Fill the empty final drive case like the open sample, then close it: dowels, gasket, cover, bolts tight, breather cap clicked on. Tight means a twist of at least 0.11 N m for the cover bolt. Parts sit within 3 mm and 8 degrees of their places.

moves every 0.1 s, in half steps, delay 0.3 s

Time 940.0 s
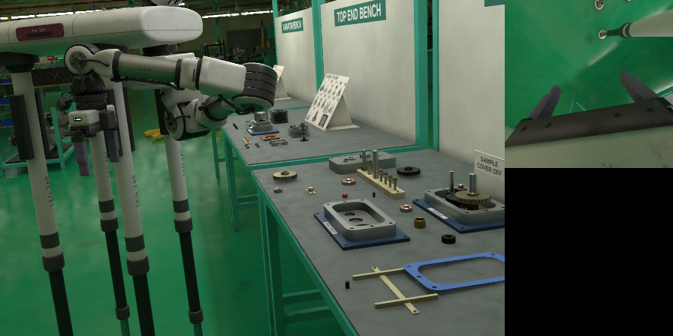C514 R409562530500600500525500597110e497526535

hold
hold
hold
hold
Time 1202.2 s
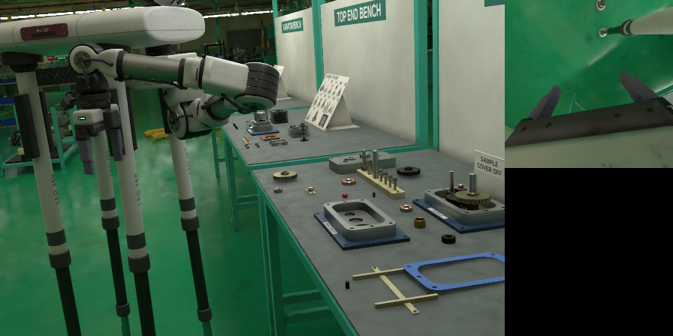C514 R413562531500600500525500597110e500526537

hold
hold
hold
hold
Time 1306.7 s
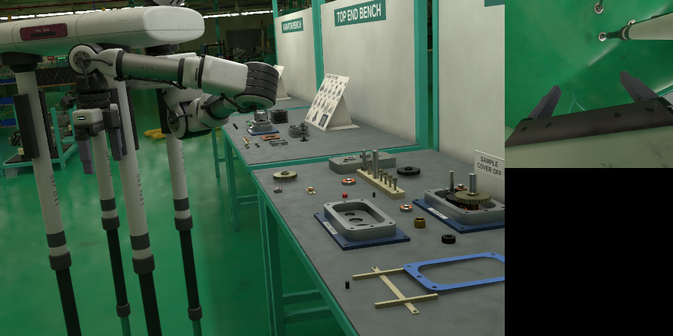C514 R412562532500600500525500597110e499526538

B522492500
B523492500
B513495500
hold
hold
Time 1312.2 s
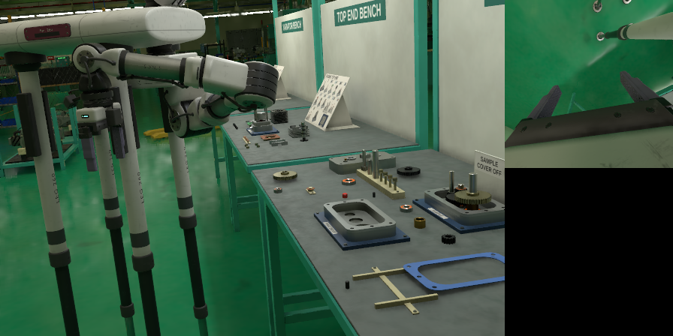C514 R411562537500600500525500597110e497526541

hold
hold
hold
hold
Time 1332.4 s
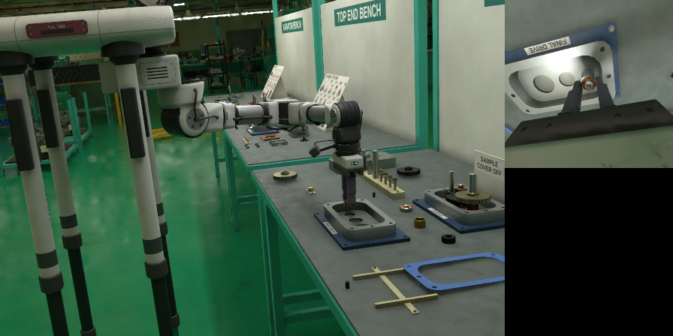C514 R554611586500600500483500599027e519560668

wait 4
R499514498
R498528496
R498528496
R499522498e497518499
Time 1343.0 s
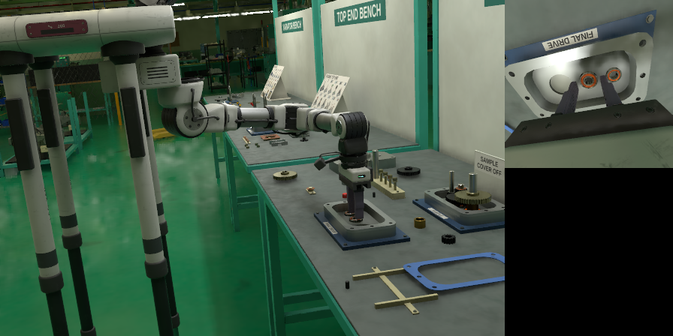C514 R556613574500600500483500599042e524560660

R512498603
R513504605500504500506
R513508605501506502500
R513508605501506502503
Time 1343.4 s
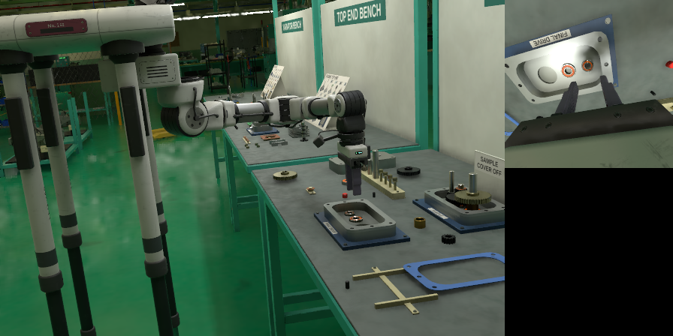C514 R557604588500600500486500599044e518558669

R513506605500506500500e442506552
R513506605502506499500e445510544
R515508604502504499500
R515508604500504500505
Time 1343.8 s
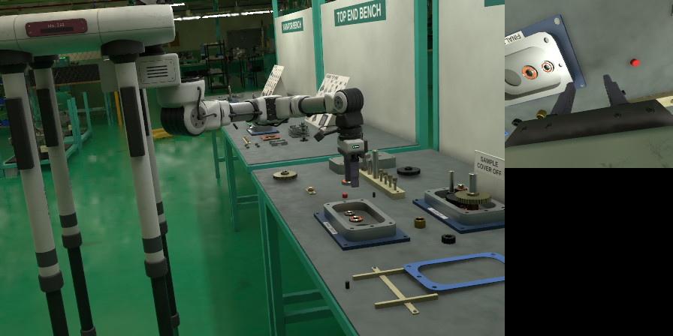C514 R560606611499600500490500600053e506558683

R513508605500506500500
R513506605502506499500
R513506605502504499500
R513506605500504500505
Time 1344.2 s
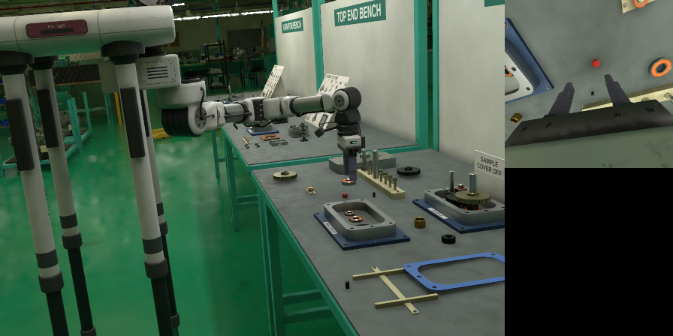C514 R562607634500600500494500600058e494559692

R513508605500504500500e469502515
R513510599502504499500e474508511
R509524570502504499500e487508505
R505534539e490514502
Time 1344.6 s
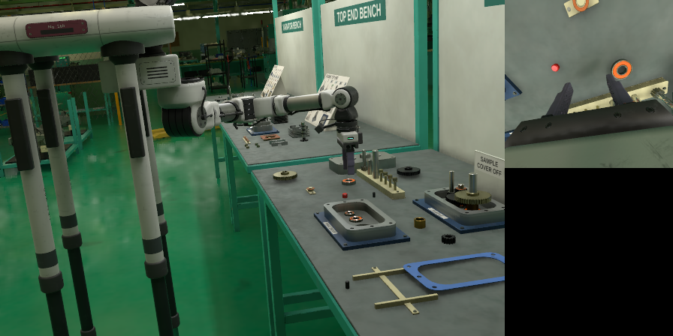C514 R565609657500600500498500600063e484558697

R502524514
R502508504
hold
hold
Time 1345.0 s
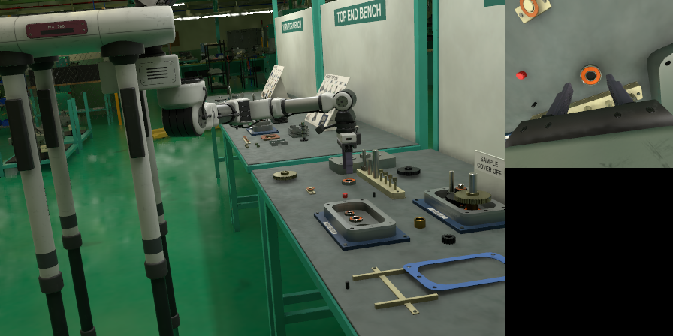C514 R567613673500600500501500600063e480560699

hold
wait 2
R502516499
R502532499
R501536497
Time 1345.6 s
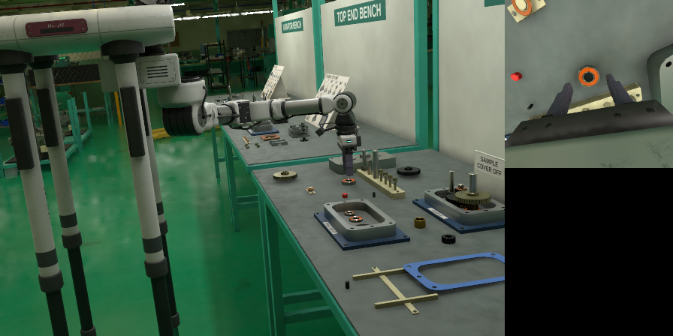C514 R567614673500600500500500600063e480561699

R500530500
R500518500
hold
R500500500
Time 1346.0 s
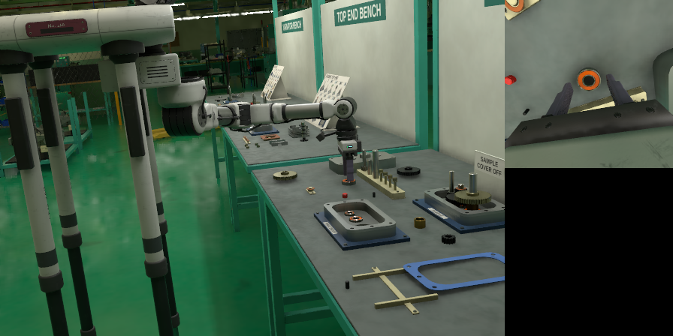C514 R567620673500600500500500600063e480563698

R500500500500500500460
R500500500500500500460
R500500500500500500460
R500500500500500500460
R500500500500500500460
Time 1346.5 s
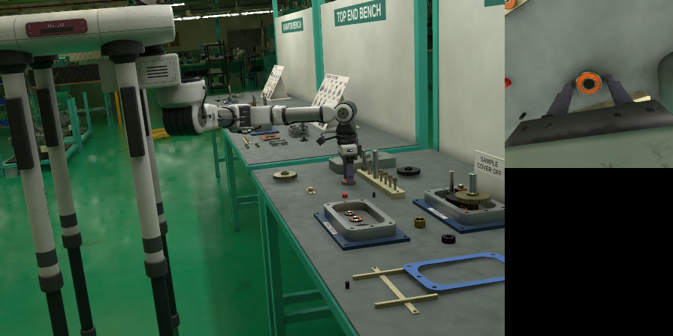C514 R567622673500600500500500600061e480564698

R500500500500500500490
R500500500500500500490
R500500500500500500490
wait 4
R500472494500502500500
R499446483
R496442454500504500500
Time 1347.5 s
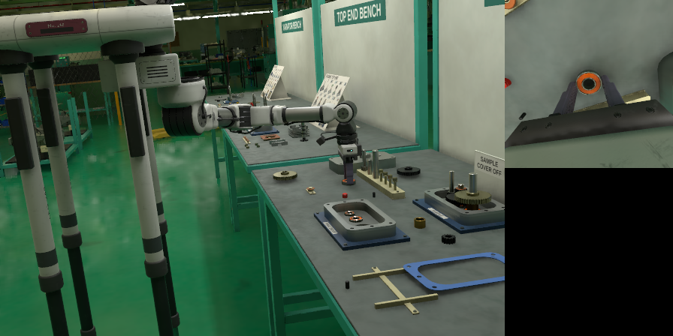C514 R567622673500600500500500600046e480564698

R493456425498506501500
R491474406500508500500
R489488396500510500500e534500484
R489494394500510500500e539506479
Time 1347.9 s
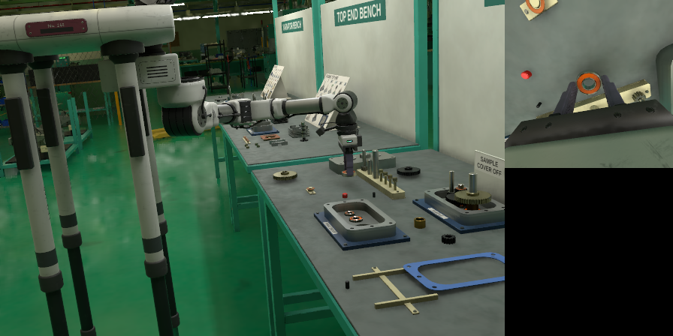C514 R567612666500600500503500600046e481560698

R489494394498510501500e544504475
R491494394498510501500e547502472
R491494394500508500500e553502465
R491494394500508500500
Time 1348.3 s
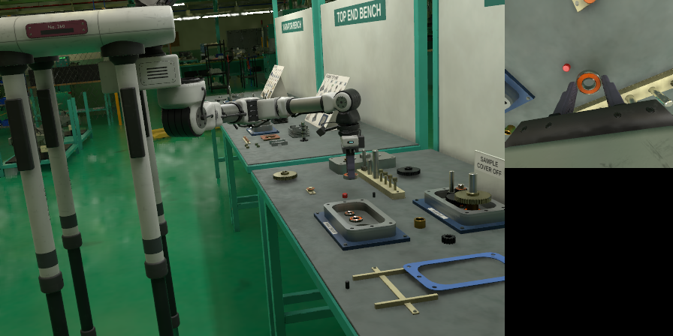C514 R564609641500600500511500599046e491559693

R489494394498510501500
R489496394498510501500
R491496394500510500500
R491494394500510500500
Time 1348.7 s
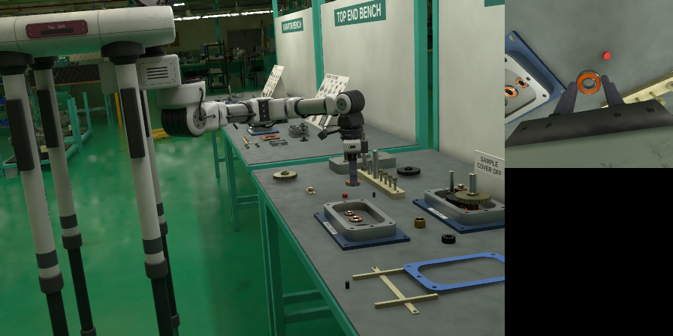C514 R563608621500600501517499599046e500559688

R489494394500510500500e556502436
R489494396498508501500
R491496395498508501500
R491494395500510500500
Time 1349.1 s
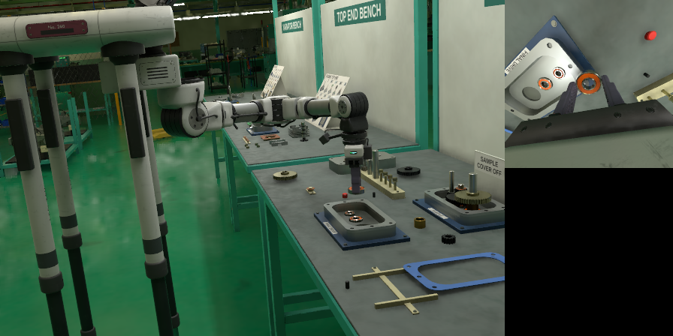C514 R561607598500600501524499597046e513558676

R489496396500510500500
R491512404499508498500
R492530419499508498500
R494546448e513530458
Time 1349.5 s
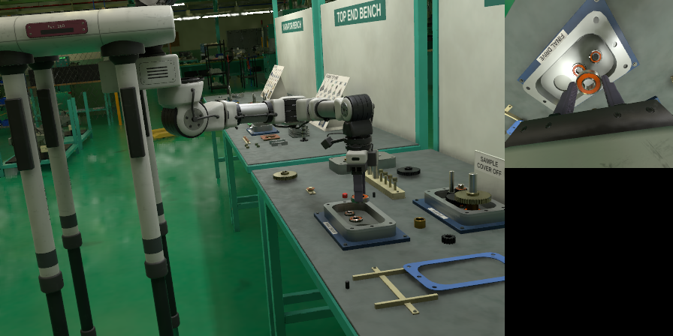C514 R559606575499600501531500595046e525557660

R497550477e503532481
R500534494
hold
hold
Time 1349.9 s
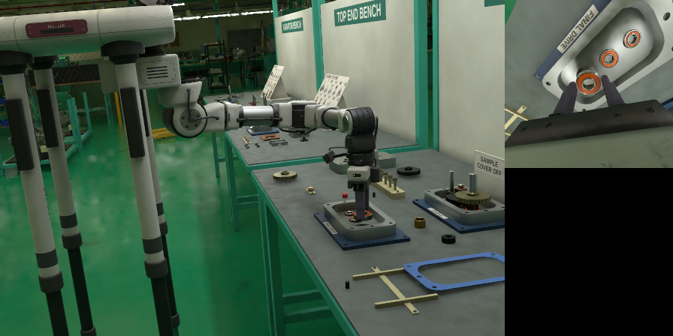C514 R558615560500600501535499594046e531561646

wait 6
R500500500
R498502501
R498506501
R500508500
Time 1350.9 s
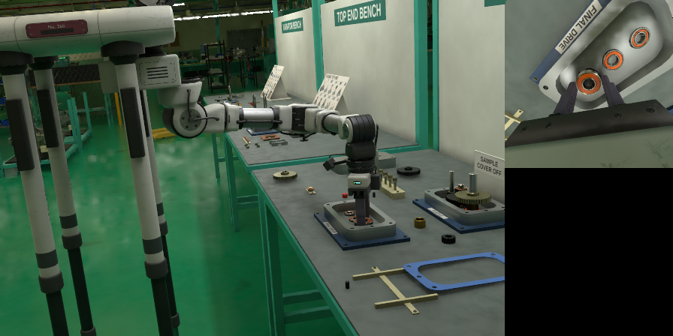C514 R558616560500600500535500594046e531562646

R500510500
R500510500
R500510500
R498510501
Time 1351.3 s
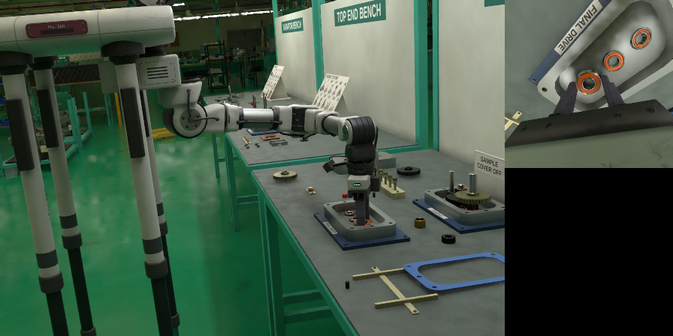C514 R558618560500600500535500594046e530562646

hold
hold
R500502500499500503510
R500502500499500503508
